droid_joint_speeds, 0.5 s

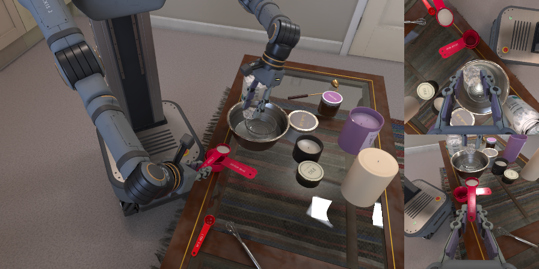R joints 47 -11 31 40 -99 69, 511 44 612, -40 68 -62, 87 50 -1, 16. L joints -10 47 117 63 -90 -60, 378 266 637, 5 -31 -95, -99 -15 0, 38. Torso joints 501. Camera 964 -143 1249, -64 27 -72, 39 92 0

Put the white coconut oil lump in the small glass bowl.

[0.00, 0.00, 0.00, 0.00, 0.00, 0.00, 0.93, -0.39, 0.39, -0.15, 0.11, 0.39, -0.64, 0.64, 0.000]
